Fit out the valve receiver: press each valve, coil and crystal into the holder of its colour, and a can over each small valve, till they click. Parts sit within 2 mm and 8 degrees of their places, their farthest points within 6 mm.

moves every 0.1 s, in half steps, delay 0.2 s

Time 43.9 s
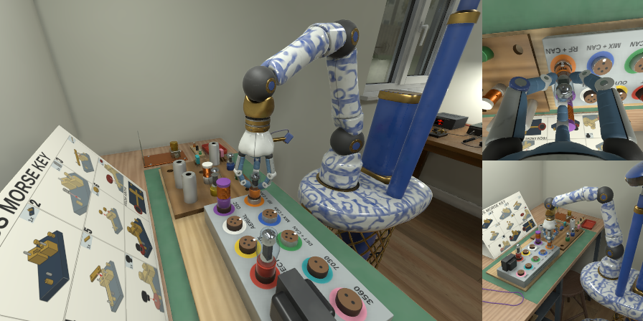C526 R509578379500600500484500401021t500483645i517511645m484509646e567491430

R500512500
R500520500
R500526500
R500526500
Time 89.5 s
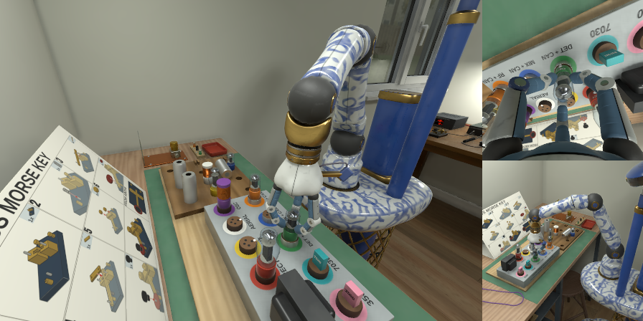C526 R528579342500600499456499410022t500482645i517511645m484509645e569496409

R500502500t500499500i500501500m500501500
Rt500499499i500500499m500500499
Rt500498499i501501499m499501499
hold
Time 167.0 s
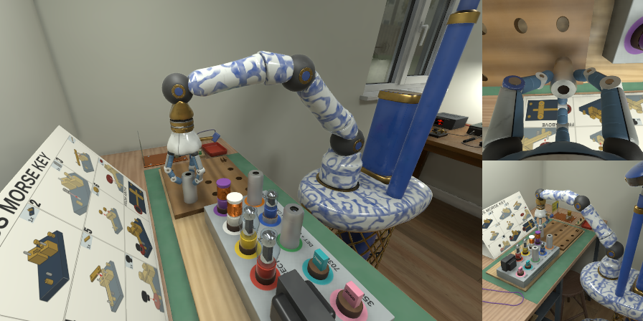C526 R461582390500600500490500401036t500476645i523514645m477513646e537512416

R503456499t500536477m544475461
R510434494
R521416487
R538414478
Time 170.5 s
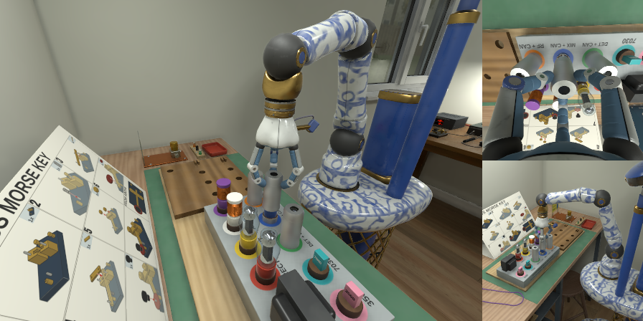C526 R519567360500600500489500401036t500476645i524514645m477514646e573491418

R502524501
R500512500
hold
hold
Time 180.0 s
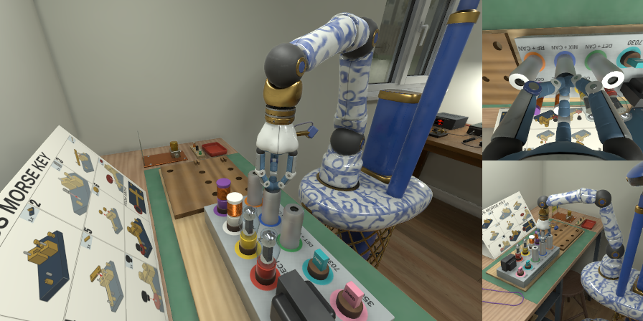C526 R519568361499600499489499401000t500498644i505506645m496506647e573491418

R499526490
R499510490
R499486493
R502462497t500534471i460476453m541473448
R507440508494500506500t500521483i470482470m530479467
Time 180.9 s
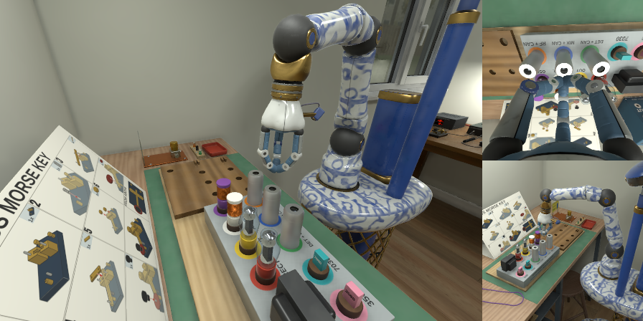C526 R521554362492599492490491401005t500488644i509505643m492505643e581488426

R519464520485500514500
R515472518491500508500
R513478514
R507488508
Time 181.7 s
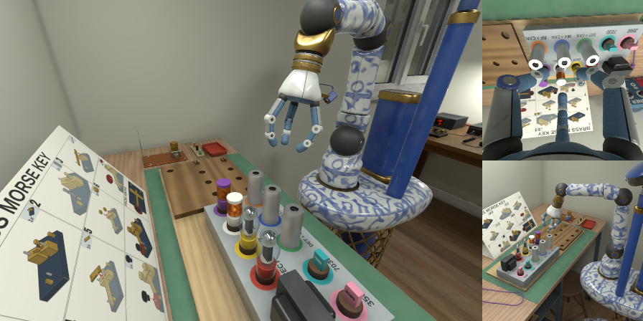C526 R526544367482596480491479403049t500468646i528516647m472516647e592485438

hold
hold
hold
hold
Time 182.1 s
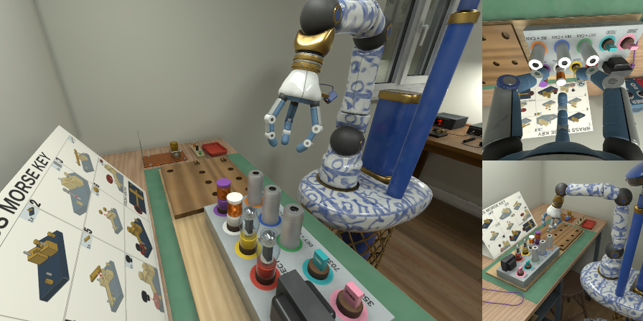C526 R526544367482596481491479403049t500468646i528516647m472516647e592485438

hold
hold
hold
hold
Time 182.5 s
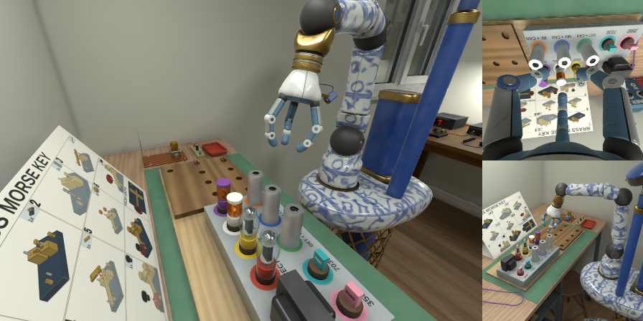C526 R526544367482596481491479403049t500468646i528516647m472516647e592485438

done
